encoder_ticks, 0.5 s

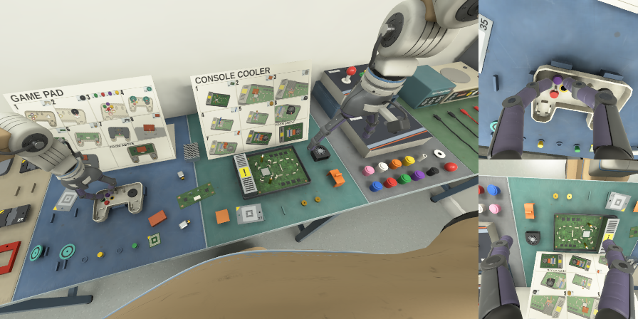R joints -36 136 40 130 -61 22 75, 307 -326 270, 0 0 -100, 0 100 0, 126, tips 0 -74 146, 0 74 147. L joints 85 31 -123 67 -54 9 -125, 445 352 29, 0 0 -100, 26 -97 0, 15, tips 0 15 146, 0 -16 146. Torso joints 631. Base. Camera 85 -18 627, 53 -14 -84, -25 -97 0
1633,3595,2499,3522,1354,2300,2899,126,0,-74,146,0,74,147,3014,2403,643,2807,1429,2150,626,15,0,15,146,0,-16,146,631,0,0,2048

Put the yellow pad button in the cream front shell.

1634,3595,2499,3522,1354,2301,2899,126,0,-74,146,0,74,147,3060,2600,716,3182,1339,1987,1105,17,0,17,146,0,-16,146,631,0,0,2048
